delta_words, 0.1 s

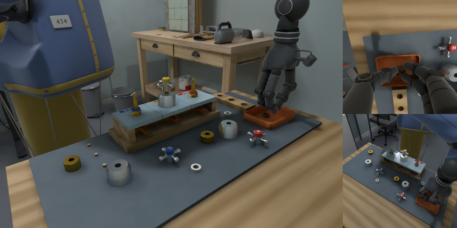R 297 279 634, 0 100 0, -88 0 -48, 10, tips 0 -17 176, 15 18 178, -15 14 177. Camera 1165, -1 43 90, 100 3 0

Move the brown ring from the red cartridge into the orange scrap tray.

R right 1 down 10 away 3 close 10t500508496i500491497m500495498
